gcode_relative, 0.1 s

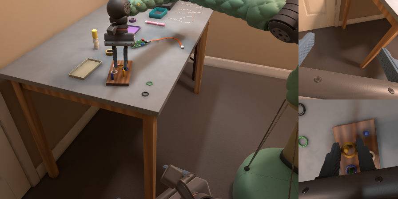R 636 -578 76, 20 28 -94, 81 -58 0, 27. L 890 -34 141, 9 -88 -47, -100 -9 -3, 110. Camera 1052 210 591, -45 -64 -62, -82 58 0

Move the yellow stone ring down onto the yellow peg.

T1 G91 G1 X-2.5 Y0.8 Z-2.1 A0.0 B0.0 C0.0 S22.1
T2 G91 G1 X0.0 Y-0.3 Z0.0
